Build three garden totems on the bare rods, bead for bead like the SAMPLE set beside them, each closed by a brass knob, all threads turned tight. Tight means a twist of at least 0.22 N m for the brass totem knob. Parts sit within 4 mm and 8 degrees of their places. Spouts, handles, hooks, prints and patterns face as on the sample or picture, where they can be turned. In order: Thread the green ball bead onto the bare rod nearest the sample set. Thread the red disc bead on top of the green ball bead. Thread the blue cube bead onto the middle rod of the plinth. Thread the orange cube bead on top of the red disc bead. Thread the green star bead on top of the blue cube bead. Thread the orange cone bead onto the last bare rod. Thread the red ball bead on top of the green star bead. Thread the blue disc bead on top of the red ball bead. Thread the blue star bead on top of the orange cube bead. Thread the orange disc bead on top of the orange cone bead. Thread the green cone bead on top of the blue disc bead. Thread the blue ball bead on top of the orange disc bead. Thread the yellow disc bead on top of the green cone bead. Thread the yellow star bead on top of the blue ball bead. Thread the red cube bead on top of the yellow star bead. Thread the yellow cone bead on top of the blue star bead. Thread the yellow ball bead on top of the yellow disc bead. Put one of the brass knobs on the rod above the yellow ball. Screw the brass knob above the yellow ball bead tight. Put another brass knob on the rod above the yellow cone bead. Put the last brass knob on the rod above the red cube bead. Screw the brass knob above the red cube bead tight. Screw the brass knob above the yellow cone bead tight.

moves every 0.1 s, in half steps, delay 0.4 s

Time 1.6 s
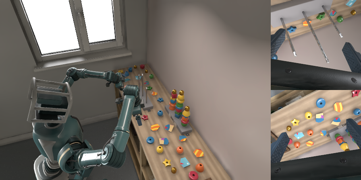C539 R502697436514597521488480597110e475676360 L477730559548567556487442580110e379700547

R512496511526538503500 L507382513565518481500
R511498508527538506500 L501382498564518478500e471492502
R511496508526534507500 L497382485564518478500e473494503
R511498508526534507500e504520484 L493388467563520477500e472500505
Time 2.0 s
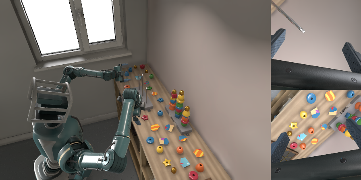C539 R504697438521592532515464592110e477680356 L482708569565528570489412546110e374697548

R513496509527536508500e509526484 L489396453560522478500e473506508
R513498509529534509500 L486410435559528480500e467510509
R511496508529532509500 L485424419558532486500
R511498508528532511500 L485452407555538496500
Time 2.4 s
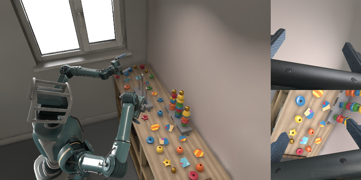C539 R507696440528586543539449577110e477684353 L482684567576486564478402504110e368695548

R511498508530532512500 L486480401550542505500
R513498509532530513500 L487514404548540517500
R511496508531528515500 L487544408546538528500
R511496508531528515500 L480566416546534537500
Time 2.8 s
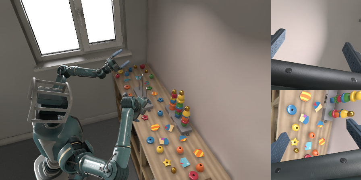C539 R509695442534578552559439553110e478688349 L479666553583455534464411471110e362697550

R512496511533528516500 L472584426546532541500
R510498510534526517500 L462592431549530540500
R511498508532524517500 L456600439551528540500
R511498508532524517500 L448602446555528537500
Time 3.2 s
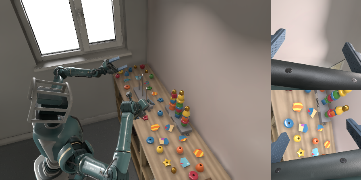C539 R512695444539569561574437524110e478692346 L476671533593463495465419453110e353701552

R513496509535524519500 L440602456556528535500
R511496508535522519500e497518485 L437604474559522535500
R511496508533520518500e496514486 L440604501562514532500
R511496508535518519500e497514489 L454586538563498523500
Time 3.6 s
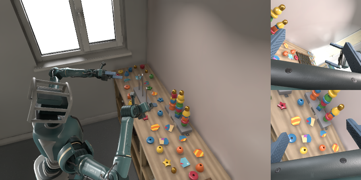C539 R514694446544559568582444495110e479696343 L467691520595497468475432431110e344703552

R511498508536518522500 L474558577558478511500e465496490
R511496508536516522500 L489518594548462496500e467496489
R511496508534514521500 L496480594537458479500
R510498508532512520500 L497454576528464470500
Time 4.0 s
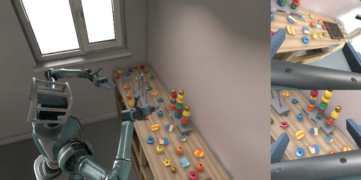C539 R517693448548548573586457472110e478699341 L456709516587530461476457413110e335705551

R508498507529512518500 L496442557521472466500
R507498504524508515500 L494448536514480471500
R505498503517504511500 L495462522508488477500
R504498502509502505500 L496478511505494487500
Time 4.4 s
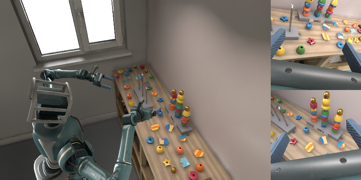C539 R519693449551536578586480454110e478703339 L452715533593537494497489401110e328704549

R502500501504502502500 L497490505
L500496500501500498500
hold
hold
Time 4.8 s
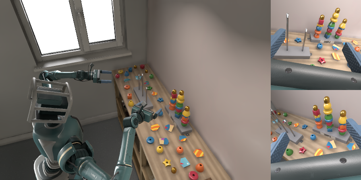C539 R521692450552527581584499446110e478706338 L451704543598516512512500401110e325708549

hold
B501501499
B503504497
B506509494
B510514491
B514518488
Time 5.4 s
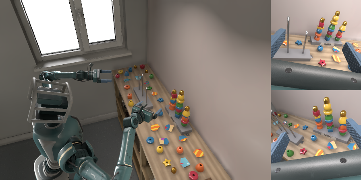C539 R521692451552527581584500446110e478706338 L451703543598514512513500401110e324708549

B517522485
B519525482
B522529479
B524532477
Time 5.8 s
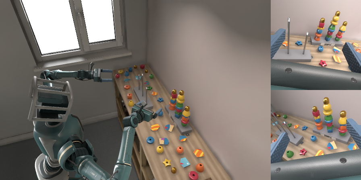C539 R521692452554527580583500444110e477706340 L453703545598514511511500401110e326708554

B526534476
B528536475
B529538473
B530539472
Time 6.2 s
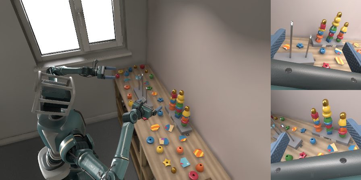C539 R522692458558527577580500440110e473706348 L459703554599514506506500400110e333708569

B530539472
R500500500 L500500500 B530538473
B529537474
B528536475
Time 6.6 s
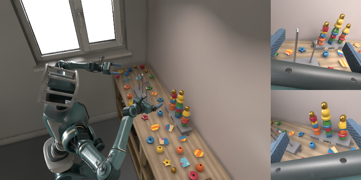C539 R524692465562527573576500435110e467706360 L467703565599514500500500400110e344708591

B526534476
B524532477
B522529479
B519525482
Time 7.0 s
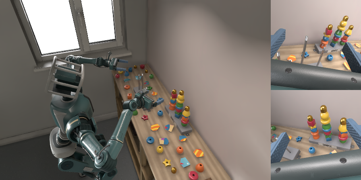C539 R528692473568527568571500429110e462706374 L479703578599514492492500400110e358708613

B516521485
B513518488
B510514491
B507509494
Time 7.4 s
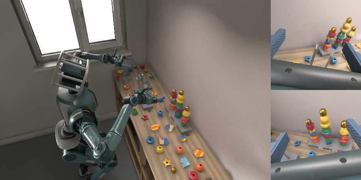C539 R531692481573527563565500424110e459706385 L491703589598514484484500401110e371708631

hold
hold
hold
hold
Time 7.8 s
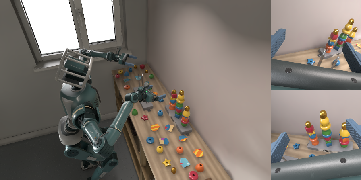C539 R533692485575527560563500422110e457706392 L496703594597514481481500402110e378708641

hold
hold
L505508507501498503500
L510520519502494505500
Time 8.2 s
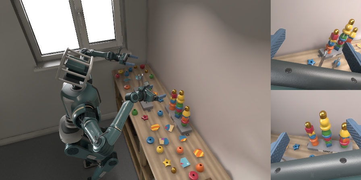C539 R534692485576527560562500422110e457706392 L498703595597514480480500402110e379708642

L519540536501490510500
L525556550504484514460
L533568561502482517460
L537574566501480519460
L538578569500478521463e528492499
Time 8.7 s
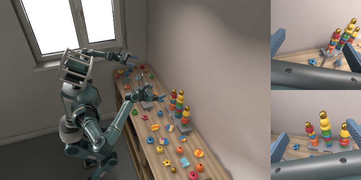C539 R534692485576527560562500422110e457706393 L499705597597516482482500402110e380708642

L535578569502478522500e531486497
L535574569500478521500
L536574568498478520500
L536576568498478520500
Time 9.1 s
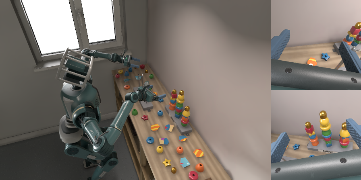C539 R534692485576527560562500422110e457706393 L504716607596525492492500400095e384709642

L533576568498478520500
L533576568497478519500e553498490
L535576569496478520500e558494486
L536574568494480519500
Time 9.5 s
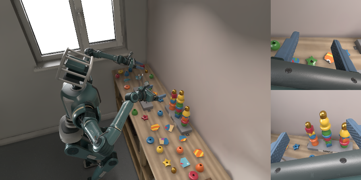C539 R534692486576527560562500422110e457706393 L512734623591541509509501400062e391707641

L536572568495480518500e562520486
L534574567495478518500e566528484
L534574567494478519500
L533568561493480517500
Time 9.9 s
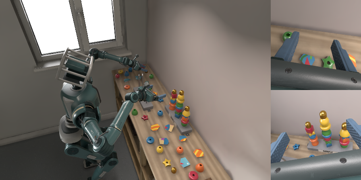C539 R534692486576527560562500421110e457706393 L520751637581554521524501403062e402707639

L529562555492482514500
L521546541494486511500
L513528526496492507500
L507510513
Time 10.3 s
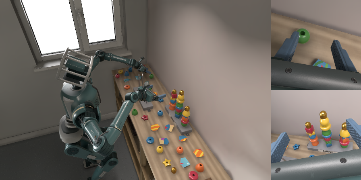C539 R534692486576527560562500422110e457706393 L527766651569566530539502408062e416711635

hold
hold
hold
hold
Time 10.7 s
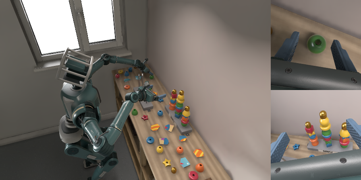C539 R534692486576527560562500422110e457706393 L531776660561572534547502412062e427717630

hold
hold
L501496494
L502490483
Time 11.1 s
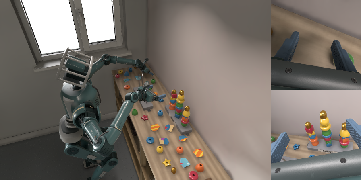C539 R534692486576527560562500422110e457706393 L532777660560573534547502412062e427718630

L506486464
L507486449
L509496441
L508510445
L507516458
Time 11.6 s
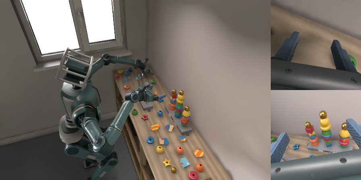C539 R534692486576527560562500422110e457706393 L532776659560573534548502412062e427717630

L504514477
L501508489
hold
hold
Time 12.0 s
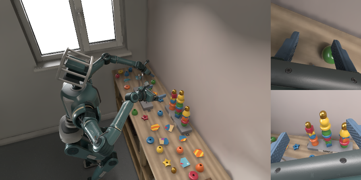C539 R534692485576527560562500422110e457706393 L534775648560572534547502412062e428714629

hold
L501492494500504500500e501490498
L501486485500510500500
L506488469500516500500
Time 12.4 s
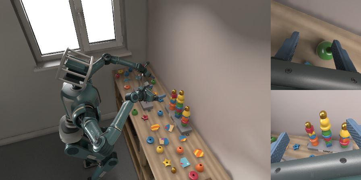C539 R534692486576527560562500422110e457706393 L534777645560572534548502412062e429715628

L506498460500520500500
L507508463500520500500
L504514477500514500500
L501512489500508500500
L499504497
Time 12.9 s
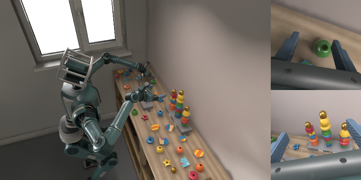C539 R534692485576527560562500422110e457706393 L535775642562572530542502409062e429713628

hold
hold
R502504496500502500500 L508508502
R506510489499504502500 L513518505
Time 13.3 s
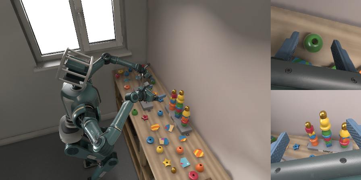C539 R534692486576527560562500422110e457706393 L535777636565572523532502405062e428714629

R512518482496506503500 L516536504
R517526473496508503500 L512548502
R522534464495512504500 L505548503
R525542454496516507500 L502538501
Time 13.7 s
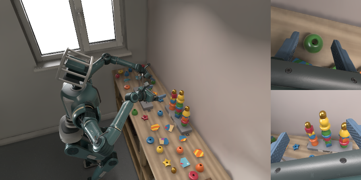C539 R534693485576527559561500421110e457706392 L536778636565572523532502405062e429714628

R528546449496518507500 L500528500
R529548447496518507461 L500518500500500500460
R531548448495518509500 L500512500500500500460
R530548450495518509500 L500506500500500500460
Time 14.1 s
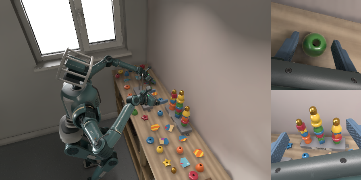C539 R537698480579530554557499418110e456709391 L538786637565573523532502405062e432719626

R530548450495518509500 L500504500500500500460
R531548448496518507500 L500504500500500500490
R529548447496518507500 L500504500500500500490
R530548450496516507500 L500502500500500500490
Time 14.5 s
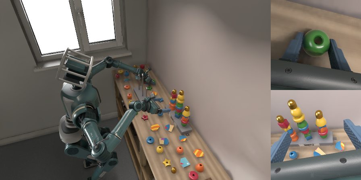C539 R543708469583536543546500411101e455713389 L538790637565572523532502405047e433722626

R530548450497516510500 L500490500
R530548450497518510500 L500474500e497480501
R529546447498518508500 L494442499
R529546447498518508500 L485418494
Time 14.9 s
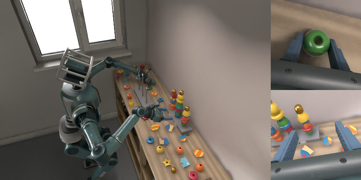C539 R549718458585542531534499406071e454717388 L538790637565572523532502405046e433722626

R529548447498518508500 L469406490
R528548449498518508500 L456404485499502502500
R528548449500518509500 L446406482499504502500
R527546451500518509500 L442408477e438452521
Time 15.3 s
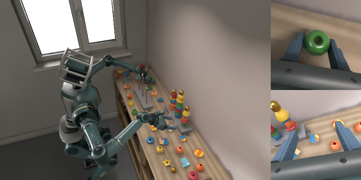C539 R555728448586548520523499403071e453718388 L538785637565572523532502405046e432718627

R528548449500518509500 L439410478500504500500e436454517
R528548449500518509500 L440412476
R528548449500518509500 L438416471500504500500
R528548449500516509500 L439420462
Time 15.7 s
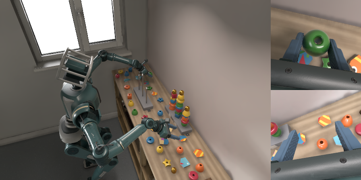C539 R561739435584554507508500400071e454719388 L528763634565573522530502405046e421708632

R528548449500516509500 L439430446
R528546449500518509500 L440440431499504502500
R528548449500518509500 L445458417
R528548449501518507500 L450472409e486472492
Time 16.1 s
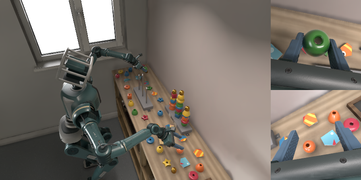C539 R567749425580559496495500400071e457718390 L516745628566572521528502404046e408701635

R528548449502518508500 L456488401500502500500e501470487
R528546449502518508500 L461496396500504500500e511470483
R527546451502516508500e530508524 L467500395e523468479
R525544454502516508500 L475500392499504502500e535460469
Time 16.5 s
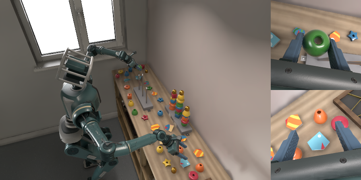C539 R573759414575564487483499401071e462718393 L503734614566572519526501404046e400697636

R522540460501514507500 L487500390
R520530468500512504500 L502500392500504500500
R513520477501508503500 L520500392
R508512486501504503500 L535500398500504500500e577466431
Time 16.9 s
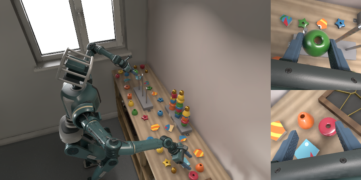C539 R579769403569569479471500404071e468718397 L495732592567572518525501403046e402690633

L546500409e574472429
R500502500500502500500 L550500422500504500500e565484435
L540500444e547494453
L526498464
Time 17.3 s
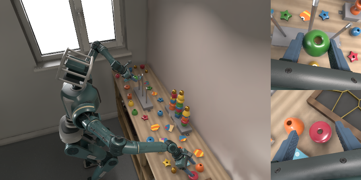C539 R582774397565571474464499407071e473719402 L497732570567572517523502403046e414682623

L513498484
hold
hold
hold
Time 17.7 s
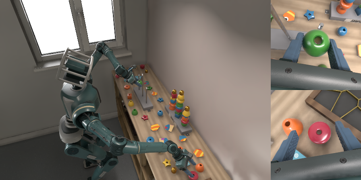C539 R582775397565572474463499407071e474719403 L505732556567572516521502402046e428678609

R507508495 L514498503
R516516493 L530500507498500499500
R518536492 L549502511
R516550493 L558504511
R509552496 L548510508
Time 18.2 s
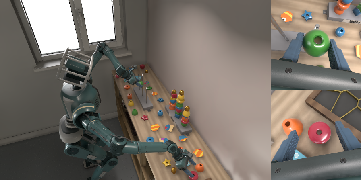C539 R582775397565572474463499407071e474719403 L507732554567572515521502402046e429678607

R503542499 L528516504
R498528499 L510518503501500498500
R498518499500500500460 L502518501
R500510500500500500460 L500522500
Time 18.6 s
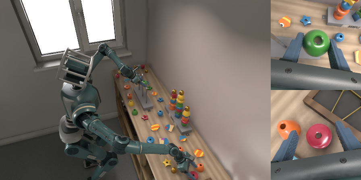C539 R585781395565572474463499407071e478722406 L516733556567572515521501402046e433681606

R499506502500500500460 L500524500e504502497
R500504500500500500460 L500528500
R500502500500500500490 L500534500
R500502500500500500490 L500552500
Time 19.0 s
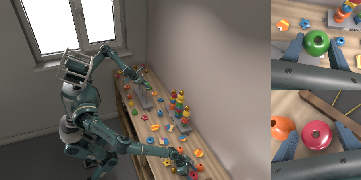C539 R586788395565572474463499407070e479725408 L519737557568572515521501402046e435683605

R500502500500500500490 L500564500
R500494500 L500576500
R500482500 L500584500e524534497
R499460502 L500590500e526538494
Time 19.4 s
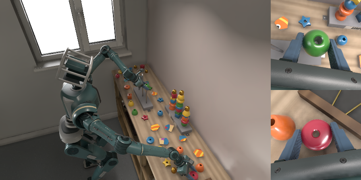C539 R586788395565571474463499407054e479725408 L519743557568572515521501402046e437685605

R495446509500498500500 L500588500e525542496
R485442528500496500500 L500582500e524546497
R475446550500492500500 L499570502e520540497
R466456566500490500500 L499554502e515532497
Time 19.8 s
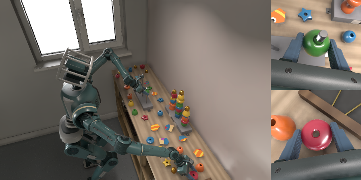C539 R586787395565572474463499407054e479725408 L520758556568572515521501402046e441691605

R462466573500488500500 L500540500e511522497
R459474578502488501500 L500524500
R459476578502488501500 L500514500500500500515
R459476578500488500500
